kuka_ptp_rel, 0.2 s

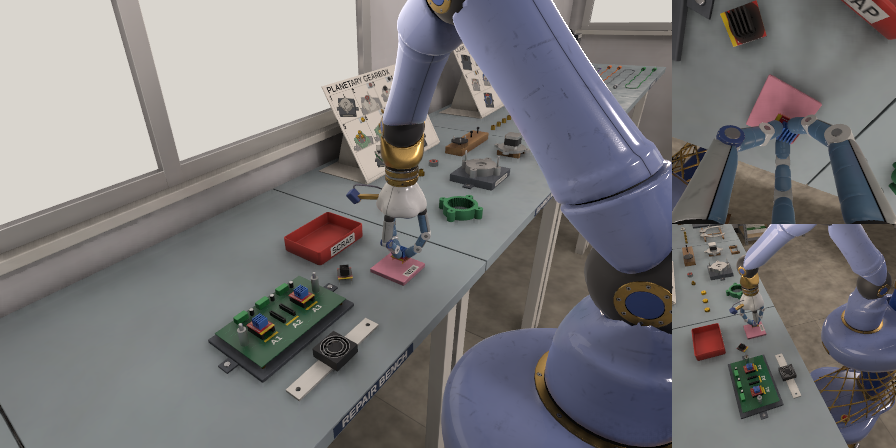R joints -4 33 -32 112 26 42 46, 456 -162 46, 0 1 -100, -1 -100 -1, 11, tips 0 -10 144, 13 6 145, -14 6 145. Torso joints 489. Base. Camera 52 446 515, 60 -64 -49, -75 -66 -7

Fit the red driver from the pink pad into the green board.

PTP_REL {A1 -0.81, A2 -3.26, A3 0.01, A4 -0.58, A5 -3.56, A6 2.80, A7 -3.38}
GRIP(11.2)
SET_thumb({thumb_x 0.0, thumb_y -0.9, thumb_z 0.4})
SET_middle({middle_x 1.0, middle_y 1.1, middle_z -1.0})
